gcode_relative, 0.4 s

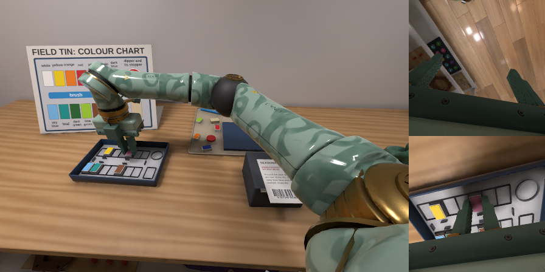R 646 -176 25, 1 -1 -100, -77 -63 0, 18. L 338 308 105, -2 0 -100, 0 100 0, 110. Base. Head -46 37. Camera 222 -63 367, 55 -57 -61, -72 -69 0

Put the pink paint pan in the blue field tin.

T1 G91 G1 X0.1 Y-0.2 Z3.9 A0.2 B0.3 C0.0 S41.2
